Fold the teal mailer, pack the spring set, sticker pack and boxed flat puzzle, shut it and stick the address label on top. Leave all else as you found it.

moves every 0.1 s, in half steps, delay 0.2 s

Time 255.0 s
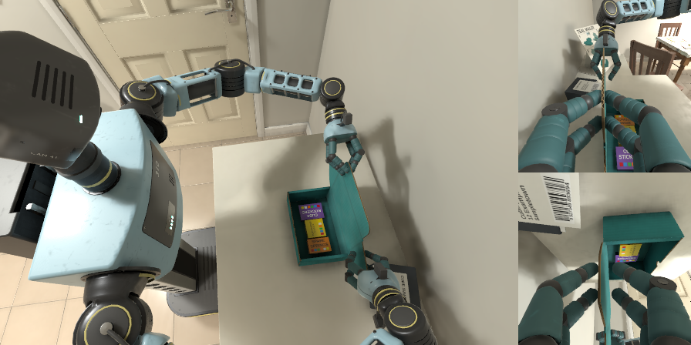C561 R554674277496576564400499496014t518486631i519516631m481516632r481485631e490626203 L548651333512531406401504489000t518505630i519492630m481493631r481506631e467634404

R489500500501502493500t500505500i500495500m500494500r500506500 L459508497509500415500
R490500499501500490500t500505500i500495500m500494500r500506500 L456512497510500408500e435534535
R490500499501500490500t501500500i500495500m500499499r500505500 L457516496510500405500
R490500499501500490500t500499500i500495500 L457518496511502403500t500482489i500532479m500531478r500468478
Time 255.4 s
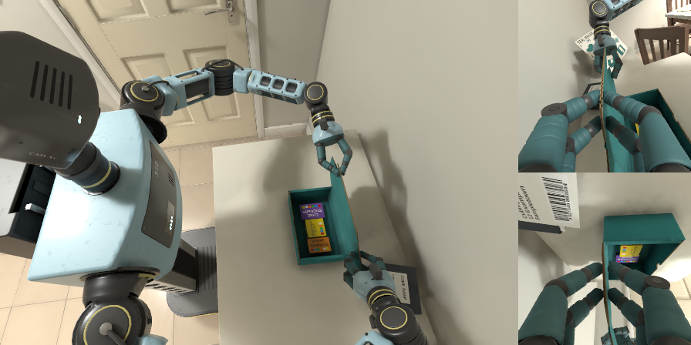C561 R552674277501576565400503497003t518492631i519511631m481511632r481492631e488626200 L542652332524528407410543489000t518504630i519491631m481494631r481506631e459638410

R490500499501500490500t500506498i500494498m500490496r500506497 L462522494511502403500
R490500499501500490500t500515493i500483491m500476489r500518490 L463526496511502403500
R492500500t500522488i500473482m500466480r500528481 L470528497511500406500
R493500499500500494500t500523486i500470478m500464476r500531477 L476528497510500411500e454566473
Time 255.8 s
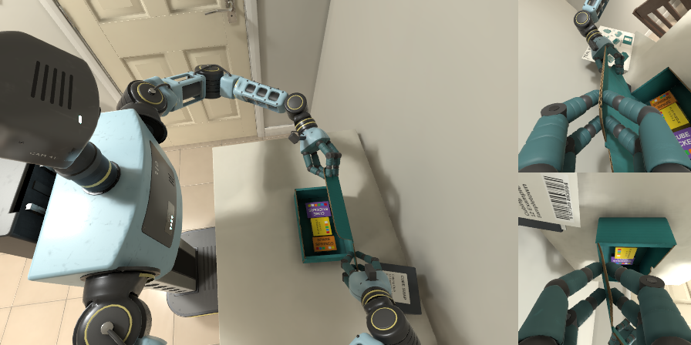C561 R551674277505576565400509497000t519492631i519507631m481510632r481495631e485626198 L536655331536517408445583494000t518503630i519491631m481494631r481507631e448645414

L483528498510500416500
R496500499r500530478 L489528498509500420500
L493528499509498423500
L497528500510498425500
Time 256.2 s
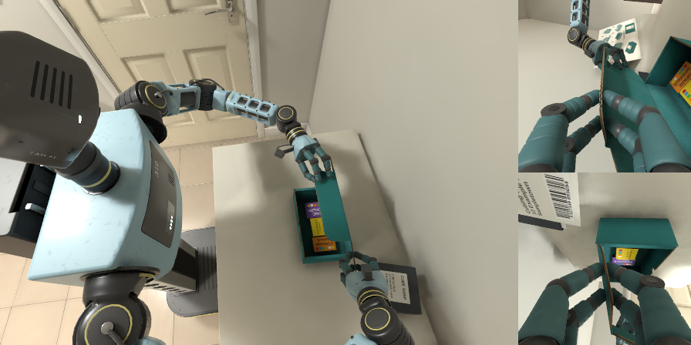C561 R551674277507575565401512497000t518494630i519506631m481509632r481496630e484626196 L533659331541504409485599498000t518503630i519491631m481494631r481507631e439656410

L500526500510498425500
L503526500509500426500e505542445
L506524500509500429500e514534444
L507522501509500432500e520526450
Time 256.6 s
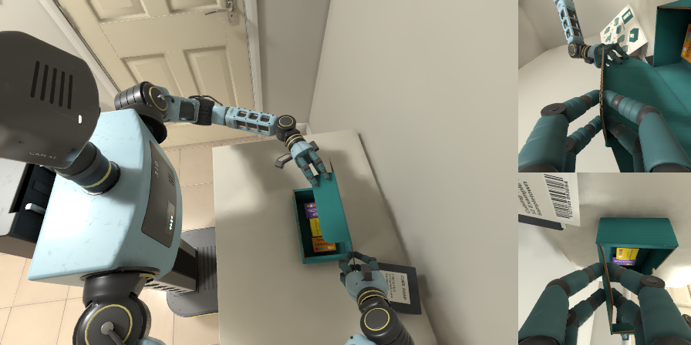C561 R550674277508575565401513497000t518494630i519506631m481509632r481496630e484626196 L533664331540490409532595503000t518503630i519491631m481494631r481507631e436666401

L507518501508498439500e524518454
L506516500507498449500t500483490i500532478r500468477
L503510500505498466500
hold
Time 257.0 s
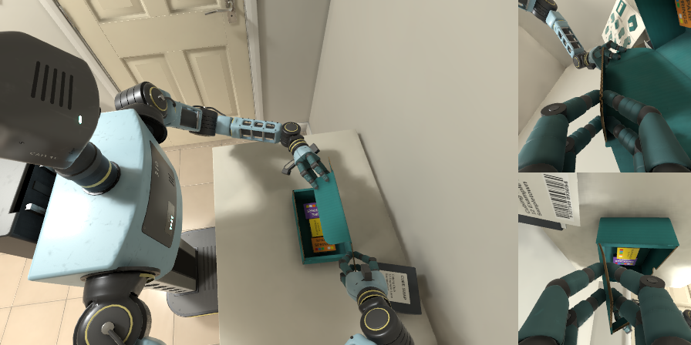C561 R550674277507575565401512497000t518494630i519506631m481509632r481496630e484626196 L534667331534480408564577507000t518503630i519491631m481494631r481507631e439671393

hold
hold
hold
R500498500 L497494503498500523500t500491496i500518491m500517491r500482491
R503498500500500503500 L495488509496500548500t500499500i500499500m500501500r500501500
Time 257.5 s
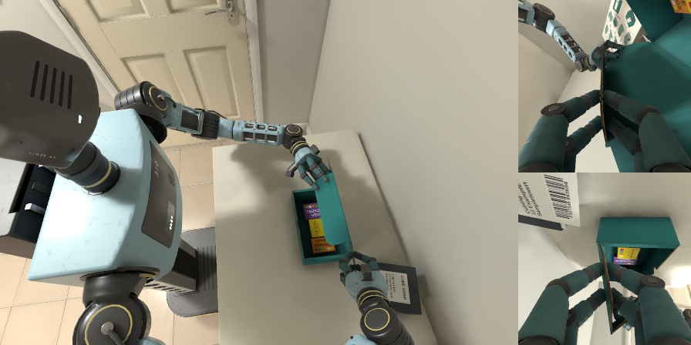C561 R550674277507575565401512497000t518494630i519506631m481509632r481496630e484626196 L534668331532478408571570508000t519504630i519491631m481494631r481507631e441672390

R504498501499500507500 L487482532491500574500t500502500i500498500m500498500r500502500e472472565
R506496503499500510500 L479480560493500581500t500504500i500497500m500496500r500503500
R507496501498502511500 L473484593506502558500t500512500i500492499m500489499r500509499
R507496504498502511500 L471486610525506526500t500520501i500481499m500478499r500518500
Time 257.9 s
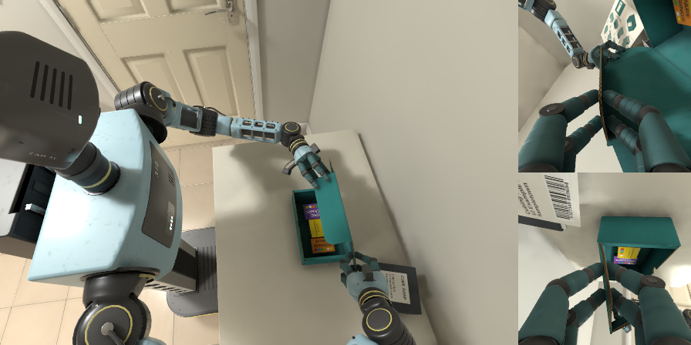C561 R551674277506575565401511497000t518494630i519507630m481509632r481496630e485626197 L534667332536483408555583507001t519504630i519487632m481493632r481510632e438670394

R506498503499500510500 L482484595551514490500i500485499m500482499
R504498501499500507500 L494478568571522468500t500511501i500493500m500490500r500510500e529426557
L504474542585528453500t500504500m500498500e548424545
L511474529590530448500t500502500e551426537
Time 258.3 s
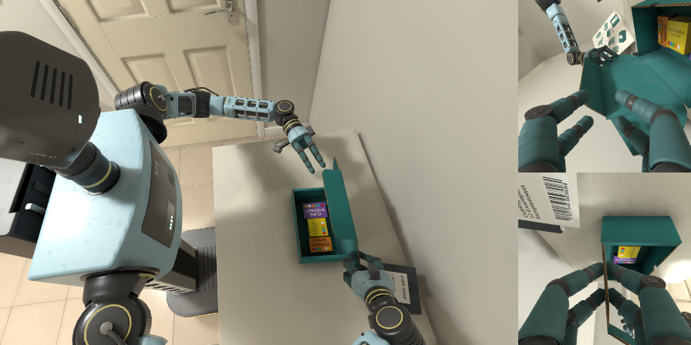C561 R552674277501576565400504497000t519494630i519507630m481508631r481496631e487626200 L530665348537501407535592515033t519523631i519473631m481475631r481523632e434661408

R499498499500500500500e504496504 L512474522593530445500i500501500
Re503494503 L513474521593530445500
L516474518590534445500
L520480514586538446500
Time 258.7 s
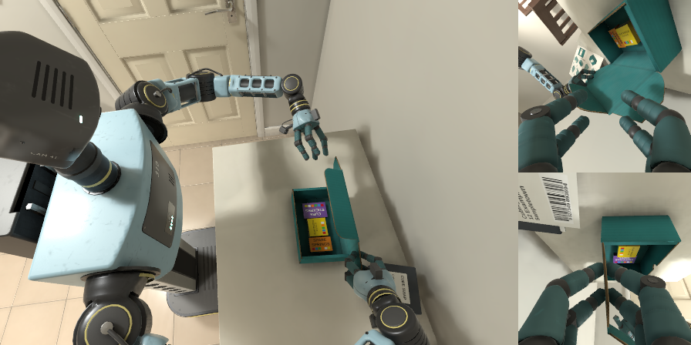C561 R553674277500577564400502497000t519494630i519507630m481508631r481496631e488626201 L531662353527537411562563546038t519527631i519472631m481473631r481527631e441649415

Rt500521488i500469478m500467477 L534494507575552449500
L548512498559562457500
L553536481537562472500
L550556464519552485500
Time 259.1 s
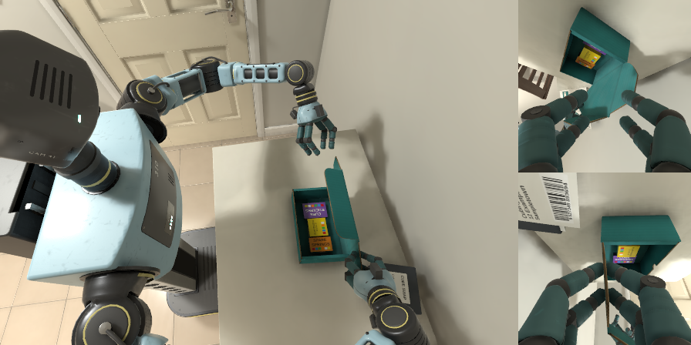C561 R553674277500576564400502497000t519494630i519507630m481508631r481496631e488625201 L535660357527568432586515549038t519527631i519472631m481473631r481527631e449641415

L535568451508534494500
L522566447
L509548459500506500500
hold
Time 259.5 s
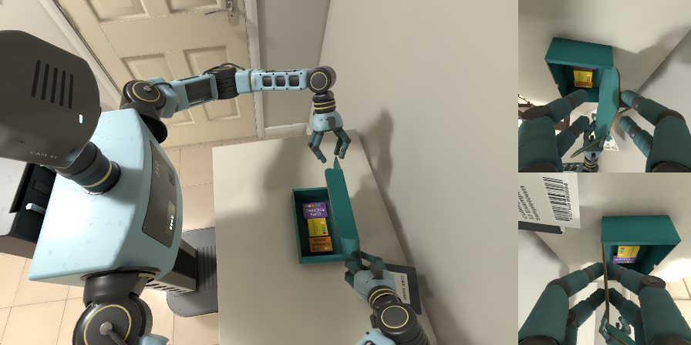C561 R553674277500576564400502497000t519494630i519507630m481508631r481496631e488625201 L543668353515577437598498521038t519527631i519472631m481473631r481527631e462641406

hold
hold
hold
hold
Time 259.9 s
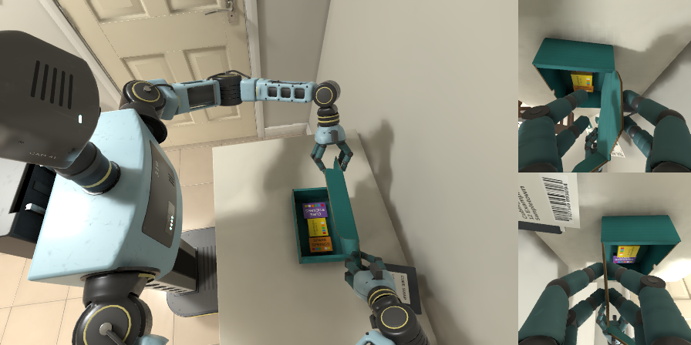C561 R553674277500576564400502497000t519494630i519507630m481508631r481496631e488625201 L545674348513577437598498518038t519527631i519472631m481473631r481527631e464643402

hold
hold
hold
R496498502
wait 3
R497498500501506496500 L510498501501504496500t500495500i500505500m500505500r500494500
R499498499501510493500 L521498501501508493500
R497498497501510493500 L521498501501508493500t500495500i500505500m500505500r500494500
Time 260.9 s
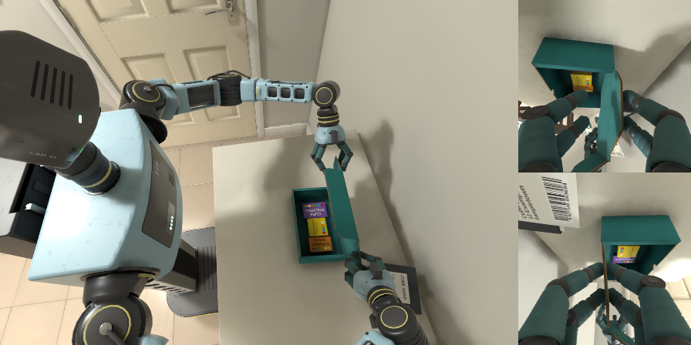C561 R553674277500576565400502497000t519494630i519507630m481508631r481496631e488625201 L545674348514577437598498519038t519527631i519473631m481473631r481527631e464643402

L513500501500504494500t500495500i500505500m500505500r500494500
L503500500t500495500i500505500m500504500r500494500
Lt500495500i500505500m500504500r500494500
Lt500495500i500505500m500504500r500494500
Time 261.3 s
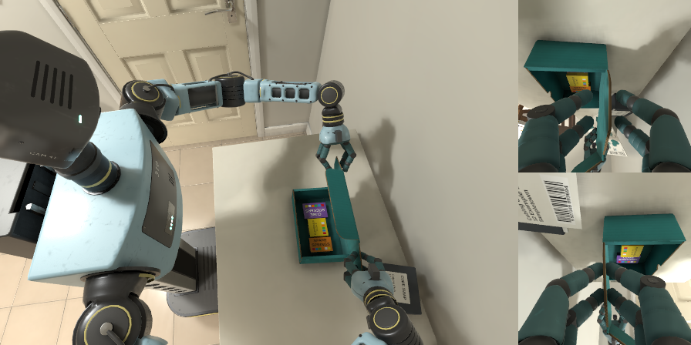C561 R553674277505576565400505502000t519494630i519507630m481508631r481495631e486625198 L548674348514576437599494515025t519520631i519479631m481479631r481520631e466642400

Rm500467478r500532477 Lt500495500i500505500m500504500r500494500
Lt500495500i500505500m500504500r500494500
Lt500495500i500505500m500504500r500494500
Lt500495500i500505500m500504500r500494500
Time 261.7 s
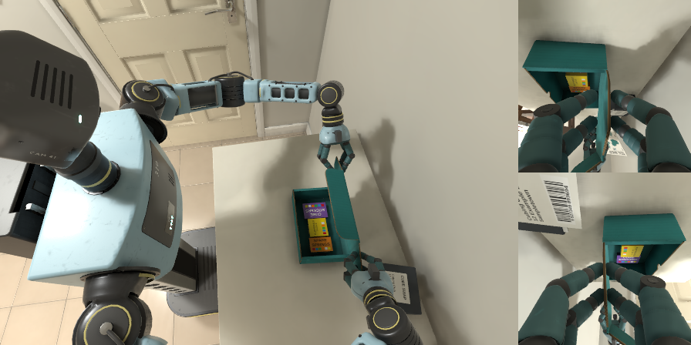C561 R553674277505576565400505502000t519494630i519507630m481508631r481495631e486625198 L548674348514576437599494515013t519514631i519485631m481484631r481513631e466642400

R496498502499504499500 L497498500500496500500t500500499i500505500m500504500r500494500
R487500502501522496500 L487500499500480497500i500505500m500504500
R477502504503542494500 L479502496497460494500t500502500i500505500m500504500r500499499
R470502505504556493500 L469502493496444493500i500505500m500499500
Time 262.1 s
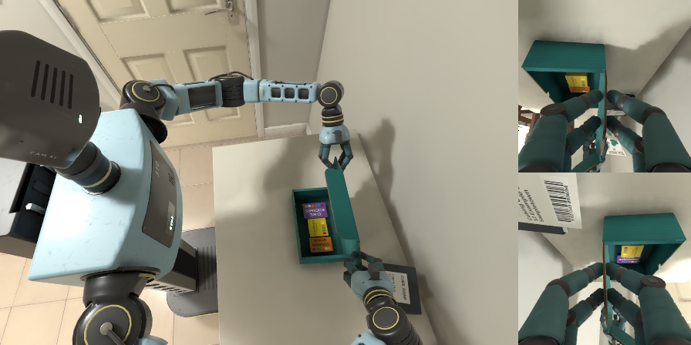C561 R553674277506576565400505502000t519494630i519506630m481508631r481495631e486625198 L548674348515576437599494516004t519510631i519490631m481488631r481507632e466643400

R468502508505562494500 L466502490494436495500t500492497i500511495m500511495r500485493
R471502511506564497500 L468502487493434496500t500483492i500521486m500523487r500473484
R476502513506564500500 L471502484494432497500t500478487i500528479m500532479r500467477
R479502516507562501500 L474500481493430499500t500479488i500527480r500469478
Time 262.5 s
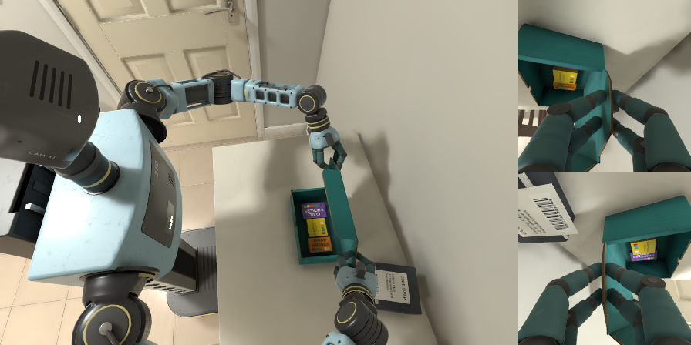C561 R549674277528574561406509533000t519494630i519506630m481508631r481495631e480624192 L545674347536575444589491545000t519511631i519496630m481490630r481505631e457646407

R481502520507560501500 L474500478493430499500i500526481
R484502523507560501500e515510514 L475500477493430499500m500530480
R487502526507560501500 L477500475491430497500
R491502527507560498500 L481500474491428497500
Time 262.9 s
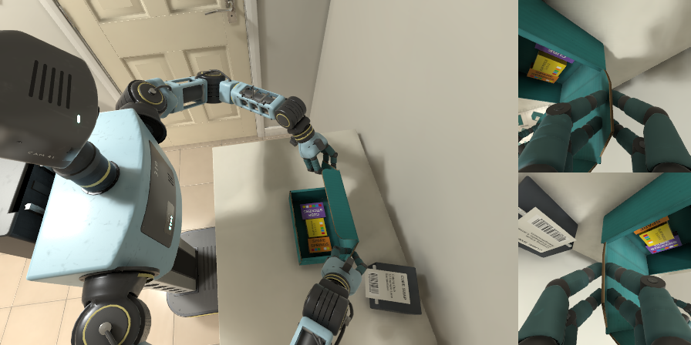C561 R546675279547572550423507563000t519494630i519506630m481507631r481495631e477623189 L541675345556573460564493576000t518509630i519497629m481492630r481504631e449648411

R492502529507560498500t500521488m500469479r500533475 L485500472491428497500
R492500529507562498500 L488498469493428499500
R492500529506562500500 L491498469493430499500m500529481r500468477
R494500530506564500500 L493498469494430497500
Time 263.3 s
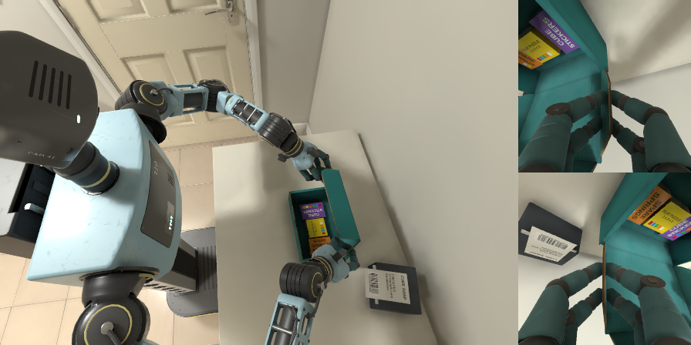C561 R545675282562571534448504585000t519494630i519506630m481507631r481494631e480626193 L538675342568571482529496596000t519509629i519496629m481492630r481505631e449654407

R492500529507562498500 L493500469494434495500
R484508523508552486500 L486506474497446483500
R474516516509538473500m501470480e517538546 L478514477498460470500
R462526508508522456500 L467526483504478455500
